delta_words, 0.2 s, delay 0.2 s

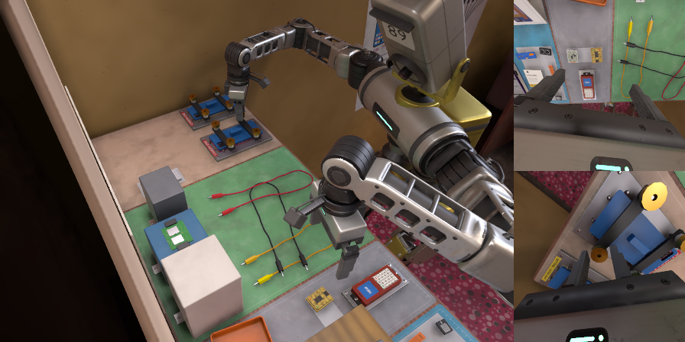R -58 736 988, 0 100 1, -12 1 -99, 36. L 127 577 379, 0 100 0, -28 0 96, 110. Base. Camera 794, 0 71 70, 100 1 0

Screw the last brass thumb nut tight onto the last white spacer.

R ccw 6 L right 0 B500500500
